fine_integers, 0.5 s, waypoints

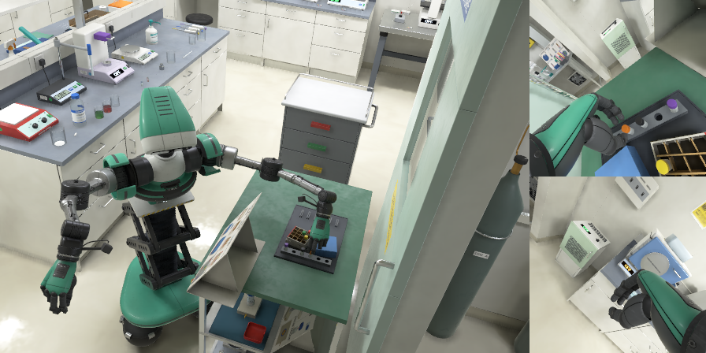R 664 -553 282, 4 -14 -99, 77 -63 12, 10, tips 15 33 124, 21 57 126, 4 59 126, -10 43 56, -22 41 51. L 664 391 77, 0 0 -100, -68 73 0, 23, tips 15 -28 124, 24 -66 125, 7 -66 126, -10 -40 66, -22 -39 60. Base. Camera 1619 -601 1386, -65 48 -58, 54 84 9
66433,-55298,28188,27074,12796,-379,958,1491,3301,12436,2120,5667,12556,418,5851,12564,-1016,4276,5593,-2179,4145,5071,66420,39129,7684,11465,-29227,42,2307,1457,-2781,12423,2421,-6598,12532,688,-6578,12560,-981,-4038,6581,-2155,-3872,5952,0,0,0

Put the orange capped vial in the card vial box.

66447,-55310,28152,27077,12798,-384,944,1482,3313,12435,2117,5661,12556,497,5875,12565,-1054,4226,5569,-2136,4145,5061,66369,39007,5465,11323,-29227,142,2326,1461,-2790,12423,2419,-6604,12531,686,-6584,12558,-982,-4037,6565,-2100,-3923,5912,7,-3,-2
